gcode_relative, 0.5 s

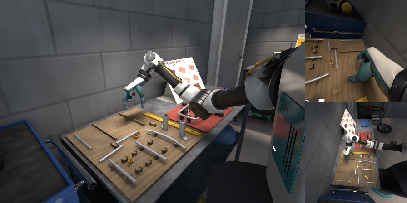R 537 -359 113, -18 28 -94, 80 60 3, 43, tips 15 5 125, 15 82 126, 6 43 74, -10 40 66, -22 39 59. Base. Camera 180 226 393, 38 -85 -36, -92 -40 -2

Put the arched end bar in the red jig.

G91 G1 X-89.0 Y32.3 Z12.9 A1.9 B-0.2 C19.4 S22.3
M100 (thumb) 0.2 16.5 0.0
M100 (index) 0.1 -11.1 0.1
